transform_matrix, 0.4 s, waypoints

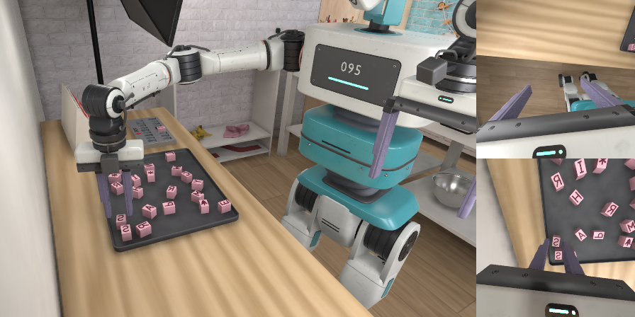R 595 -242 52, 0 0 -100, -89 46 0, 34. L 290 241 255, 0 0 -100, 4 -100 0, 128. Base. Camera 810 375 530, -60 -64 -48, -75 66 6
right matrix: -0.456 -0.890 -0.002 0.595 -0.890 0.456 -0.001 -0.242 0.001 0.001 -1.000 0.052; gripper: 0.034
left matrix: 0.999 0.036 0.001 0.290 0.036 -0.999 0.001 0.241 0.002 -0.001 -1.000 0.255; gripper: 0.128
base: 0.000 0.000 0.000

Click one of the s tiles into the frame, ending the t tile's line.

right matrix: -0.448 -0.894 0.000 0.593 -0.894 0.448 0.000 -0.242 0.000 0.000 -1.000 0.030
